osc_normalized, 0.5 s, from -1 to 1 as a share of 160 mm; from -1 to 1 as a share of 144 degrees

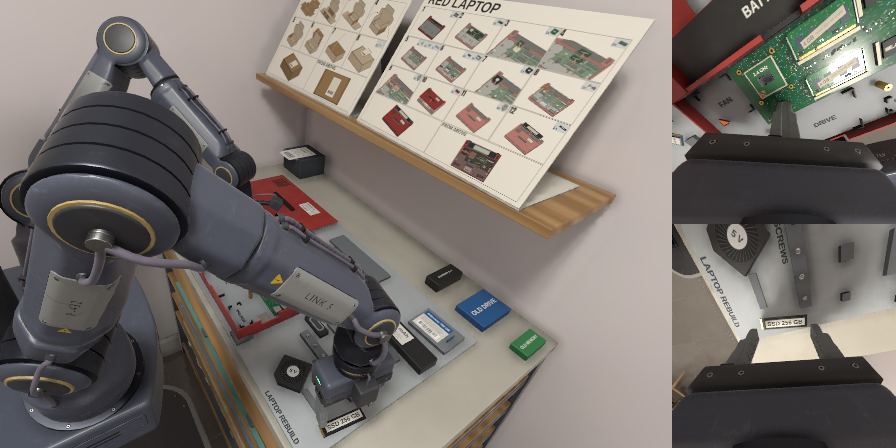R 382 -407 53, 0 0 -100, 99 -15 0, 75. L 401 48 41, 0 0 -100, -56 -83 0, 0. Base. Camera 134 -632 620, 53 64 -55, 81 -58 10

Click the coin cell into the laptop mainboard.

[-0.002, 0.001, 0.002, 0.000, 0.000, 0.000, -0.36, -0.003, 0.007, -0.073, 0.000, 0.000, 0.000, 1.00, 0.000, 0.000, 0.000]
